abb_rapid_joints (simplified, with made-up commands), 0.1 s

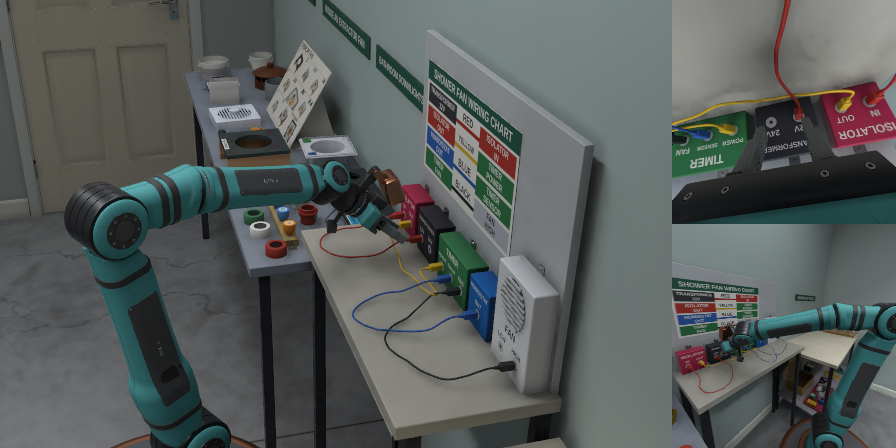R joints -35 -17 122 -39 37 53, 567 250 78, 75 7 -66, -9 100 0, 48. Camera 138 -1502 1019, 14 88 -46, 99 -16 0
MoveAbsJ [-34.7,-17.1,121.8,-38.5,36.7,52.9], v10, fine, tool0;
g_MoveTo 47.8;

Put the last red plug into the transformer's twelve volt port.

MoveAbsJ [-33.0,-24.1,124.1,-33.4,39.7,46.0], v300, fine, tool0;
g_MoveTo 51.3;
